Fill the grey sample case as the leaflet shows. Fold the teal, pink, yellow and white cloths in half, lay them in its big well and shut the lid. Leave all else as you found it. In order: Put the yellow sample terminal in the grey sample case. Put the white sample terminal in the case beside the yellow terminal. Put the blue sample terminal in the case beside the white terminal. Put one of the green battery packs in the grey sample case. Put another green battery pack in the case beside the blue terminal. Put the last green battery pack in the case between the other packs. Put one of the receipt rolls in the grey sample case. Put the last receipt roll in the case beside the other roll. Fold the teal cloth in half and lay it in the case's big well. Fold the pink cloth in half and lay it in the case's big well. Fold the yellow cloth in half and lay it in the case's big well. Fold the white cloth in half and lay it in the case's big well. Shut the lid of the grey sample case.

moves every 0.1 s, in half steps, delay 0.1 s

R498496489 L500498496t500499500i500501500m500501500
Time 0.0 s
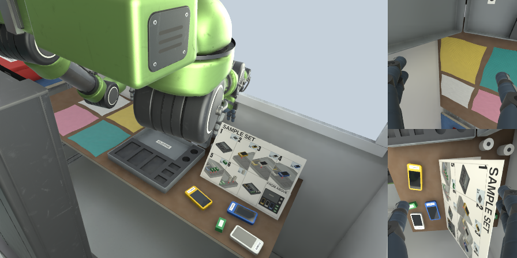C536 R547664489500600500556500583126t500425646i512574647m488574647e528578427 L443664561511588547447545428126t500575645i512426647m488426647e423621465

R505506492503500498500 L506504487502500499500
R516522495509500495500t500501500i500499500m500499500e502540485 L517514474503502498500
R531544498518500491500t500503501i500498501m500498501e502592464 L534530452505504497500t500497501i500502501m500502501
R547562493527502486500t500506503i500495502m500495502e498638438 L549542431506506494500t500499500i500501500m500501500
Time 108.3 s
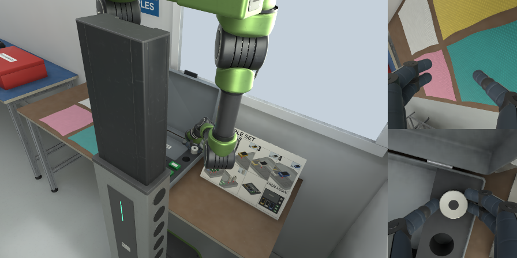C536 R520729521513594532597496475038t500472645i512527646m488528646e533646418 L396698560474581553539559429061t500539646i512462647m488462647e448645469

Ri500504500
hold
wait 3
R499480498t500499500i500501500
R498456497m500501500
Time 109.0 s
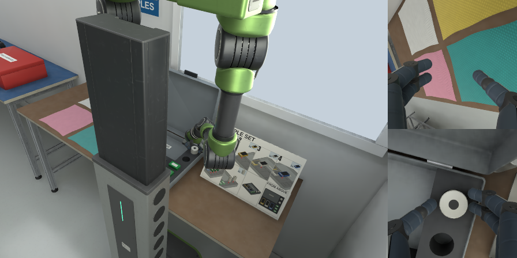C536 R520729521513594532597496475047t500468645i512531646m488531646e533646418 L396698560474581553539559429061t500539646i512462647m488462647e448645469

R499426491503498498500
R501404486507496496500t500499500i500501500
R506392475509494492500
R512388469511494491500i500501500m500501500
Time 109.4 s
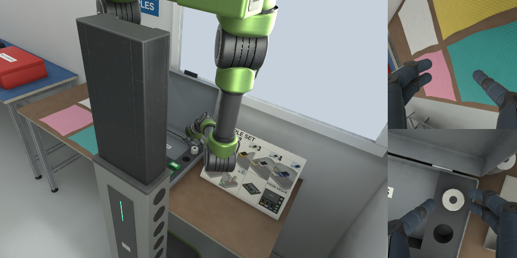C536 R520719521513593534597495476048t500467645i512532646m488532646e533646413 L396698560474581553539559429061t500539646i512462647m488462647e448645469

R522392463513492490500
R529394464513492490500
R533394466514490489500
R537394468513488487500
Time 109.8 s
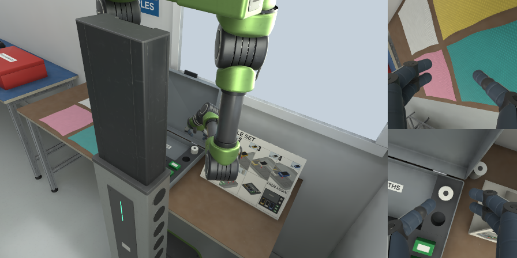C536 R523700515516590541598491480049t500467645i512532646m488533646e533645403 L396698560474581553539559429061t500539646i512462647m488462647e448646469

R543396471513488487500
R549398473512486486500
R556402473514486485500
R562408474514484485500
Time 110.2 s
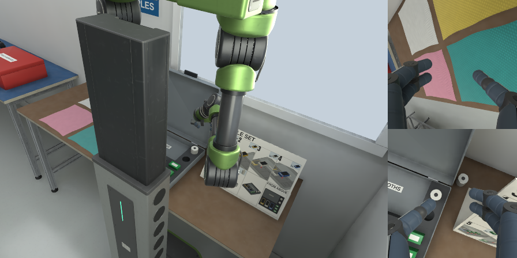C536 R530681511519585550598486486049t500467645i512532646m488533646e532643395 L396698560474581553539559429061t500539646i512462647m488462647e448646469

R574418483514484485500
R585430493511482484500
R595448510508484486500
R600464531506484487500
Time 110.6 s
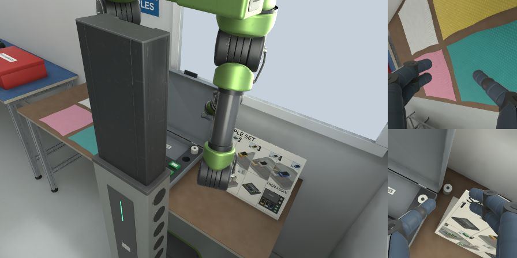C536 R542666508521578558597478494049t500467645i512532646m488533646e527643394 L396698560474581553539559429061t500539646i512462647m488462647e448645469

R598484553499486491500
R590504567491488494500
R572522569487492498500
R556536562487494498500
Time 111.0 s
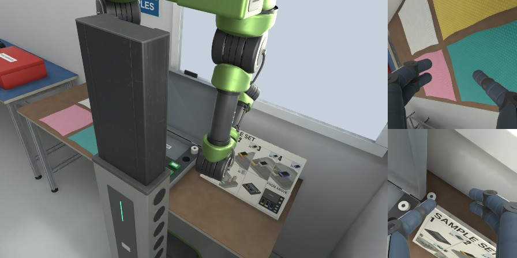C536 R559662515520577561596473503049t500467645i512532646m488533646e529646410 L396698560474581553539559429061t500539646i512462647m488462647e448646469

R539546549489496502500
R527554537492496502500
R515558528493496504500
R510562524494494506500
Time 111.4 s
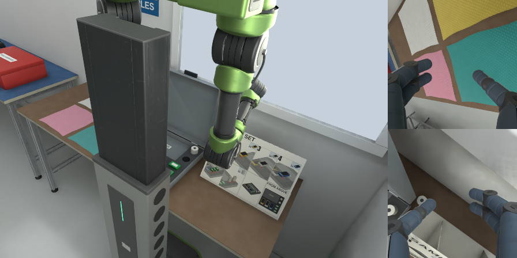C536 R567670525517581556596474508049t500467645i512532646m488533646e535646422 L396698560474581553539559429061t500539646i512462647m488462647e448645469

R507562524495494508500
R507562524497492507500
R507560524497490507500
R503560521496486505500
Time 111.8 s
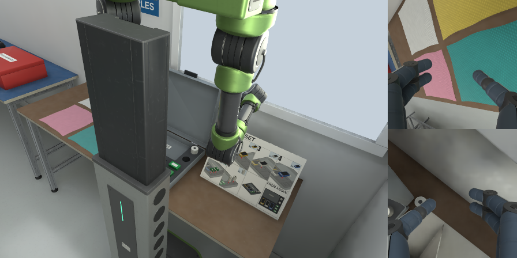C536 R568681530512583554597478513049t500467645i512532646m488533646e538646427 L396698560474581553539559429061t500539646i512462647m488462647e448645469

R501560521498484504500
R498562520498480504500
R497562518500478504500
R493562516500476504500
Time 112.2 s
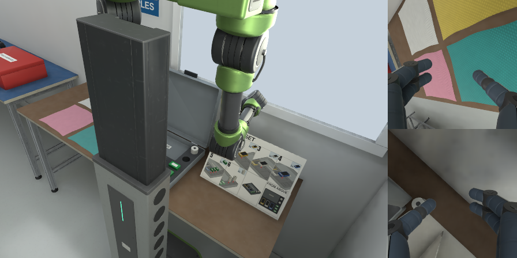C536 R569692534505584553596481522049t500467645i512532646m488533646e541645433 L396698560474581553539559429061t500539646i512462647m488462647e448645469

R487562513502472503500
R481562507501468502500
R471562499501464502500
R464560491501464502500
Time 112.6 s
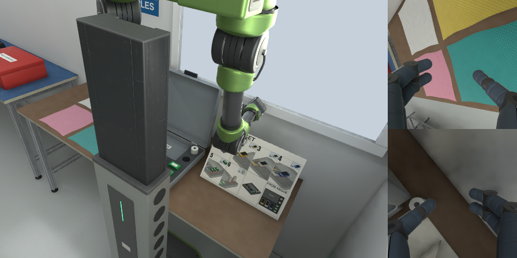C536 R567703537494584554591483537049t500467645i512532646m488533646e544644438 L396698560474581553539559429061t500539646i512462647m488462647e448645469

R461552486501466502500
R465540484499472503500
R468532482499476503500
R469530479498476504500
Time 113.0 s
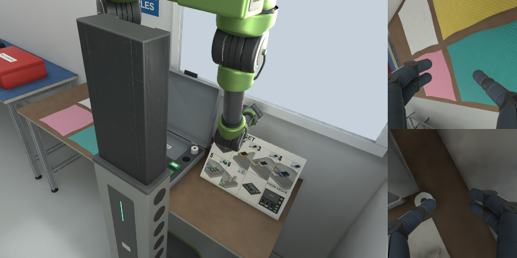C536 R560713535482584552582483555049t500467645i512532646m488533646e545643442 L396698560474581553539559429061t500539646i512462647m488462647e448645469

R470532478495476503500
R473530482493476504500
R475530485492476507500
R477530488492476510500
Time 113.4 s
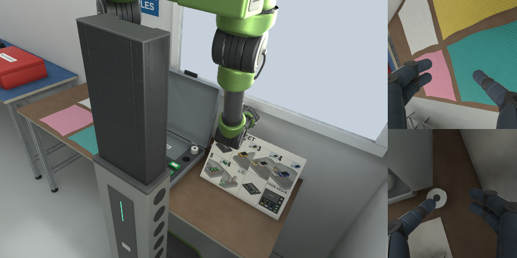C536 R555718532474584547574486566049t500467645i512532646m488533646e546642444 L396698560474581553539559429061t500539646i512462647m488462647e448645469

R481532493490476511500
R485530498492478510500
R487528498494480509500
R489524497494482506500
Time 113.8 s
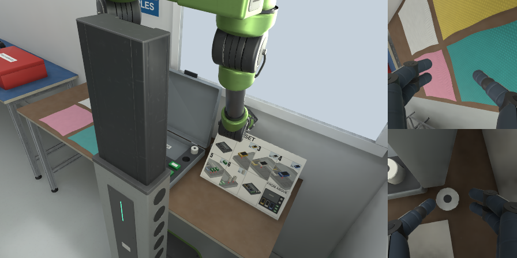C536 R551724531463585538564494577049t500467645i512532646m488533646e550638453 L396698560474581553539559429061t500539646i512462647m488462647e448645469

R491522496496486505500
R493520497497490502500
R495520496500492500500
R497518499502494496500
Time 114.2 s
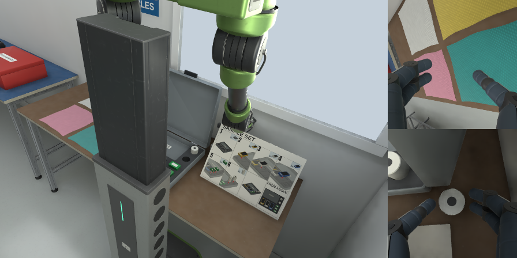C536 R549729530456584532557498582049t500467645i512532646m488533646e553633462 L396698560474581553539559429061t500539646i512462647m488462647e448645469

R498512497
hold
hold
hold
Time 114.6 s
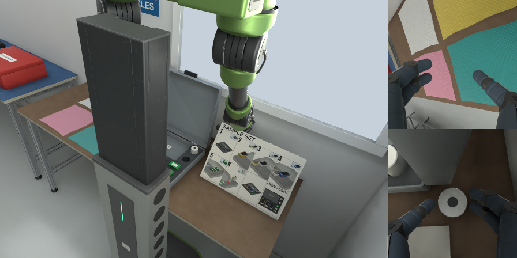C536 R549731530457585531554497584049t500467645i512532646m488533646e554631465 L396698560474581553539559429061t500539646i512462647m488462647e448645469

Rt500504500i500496500m500496500
Rt500507500i500494500m500493500
Rt500506499i500495499m500495499
Rt500502500i500498500m500498500
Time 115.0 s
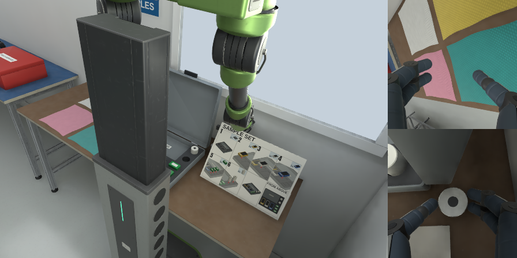C536 R549731530457585531555497584041t500471645i512529646m488529646e554632464 L396698560474581553539559429061t500539646i512462647m488462647e448645469

Rt500504500i500496500m500496500
Rt500503501
Rt500504500i500496500m500496500
Rt500505498i500496499m500497499
Rt500513495i500490497m500491497
Rt500519493i500485496m500486496
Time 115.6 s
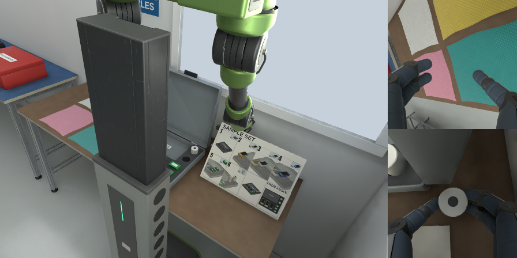C536 R549731530457585531555497584035t500474645i512526646m488525646e554632464 L396698560474581553539559429061t500539646i512462647m488462647e448645469

Rt500517494i500486496
Ri500485496m500486496
Rt500516495
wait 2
R501490497498502501500
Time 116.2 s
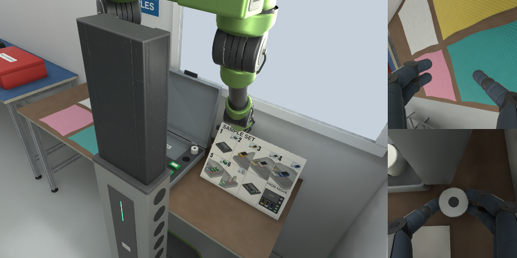C536 R549731530457585531555497584032t500476644i512525646m488525646e554632464 L396698560474581553539559429061t500539646i512462647m488462647e448645469

R502484499t500515495i500486496
R502478499499506503500m500487496
R503476498499508503500
R505476497502510499500
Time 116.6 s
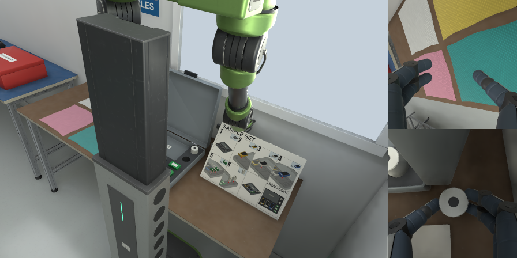C536 R549729531457585531556498583032t500476644i512525646m488525646e553633463 L396698560474581553539559429061t500539646i512462647m488462647e448645469

R508476498502512496500
R510472497505516492500
R511468498508520490500
R513466499510522489500
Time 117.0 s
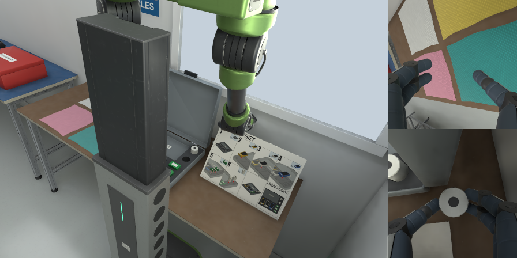C536 R551725531461585535561496579032t500476644i512525646m488525646e551637456 L396698560474581553539559429061t500539646i512462647m488462647e448645469

R518466503509524492500
R523466507509524492500
R526466512508524493500
R528468516506524494500
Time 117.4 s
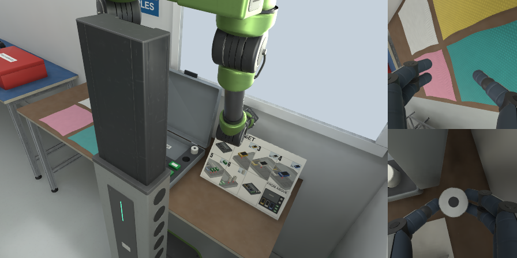C536 R554719531471585544571488569032t500476644i512525646m488525646e547641446 L396698560474581553539559429061t500539646i512462647m488462647e448645469

R528468516505524497500
R530466515505524497500
R532464514505524497500
R535456512503530498500
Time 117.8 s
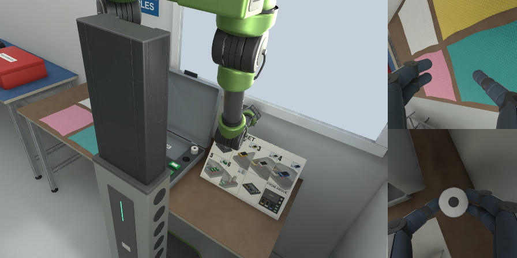C536 R559714535480584550580484558032t500476644i512525646m488525646e546642442 L396698560474581553539559429061t500539646i512462647m488462647e448645469

R537446511501534497500
R534438503499536498500
R528434497499534498500
R519436489499532498500
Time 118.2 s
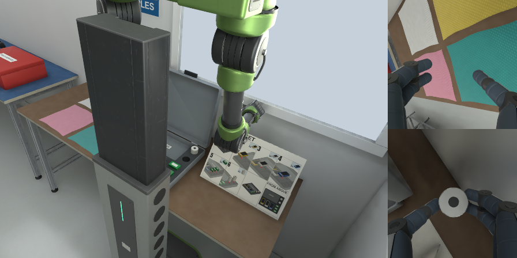C536 R566705537492584553589482542032t500476644i512525646m488525646e545643439 L396698560474581553539559429061t500539646i512462647m488462647e448645469

R511434484499530498500
R506436480500526496500
R503434477501522495500
R502436476501518495500
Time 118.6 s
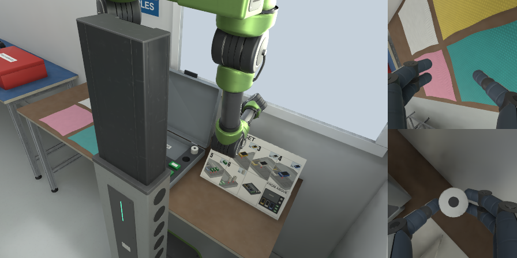C536 R569694535503585553595482525032t500476644i512525646m488525646e542645434 L396698560474581553539559429061t500539646i512462647m488462647e448645469

R499434475504516495500
R495436473504514495500
R492436472506512494500
R491438473506510494500
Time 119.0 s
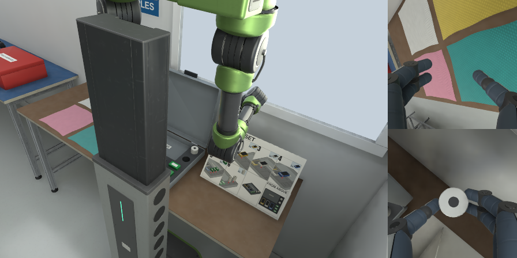C536 R569683531511584554597478514032t500476644i512525646m488525646e538646428 L396698560474581553539559429061t500539646i512462647m488462647e448645469

R491436473506508494500
R490438476508504493500
R487438475510500494500
R476430463516496495500
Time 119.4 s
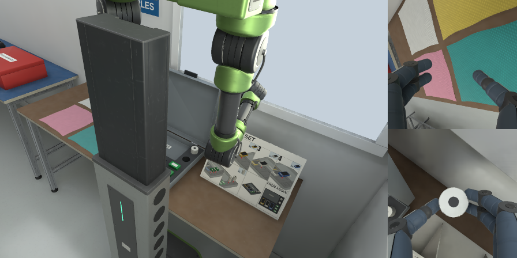C536 R567672526517581556596474509032t500476644i512525646m488525646e536646423 L396698560474581553539559429061t500539646i512462647m488462647e448645469

R460422449520494495500
R438426439518494499500
R419440435513492502500
R405468440504488507500
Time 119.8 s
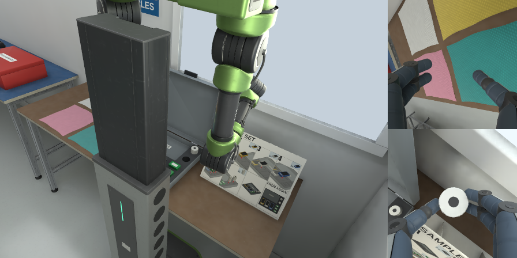C536 R561660519517575564595471508032t500476644i512525646m488525646e531646414 L396698560474581553539559429061t500539646i512462647m488462647e448645469

R398498447497484511500
R395526458495482515500
R398546466493482516500
R402562473492482514500
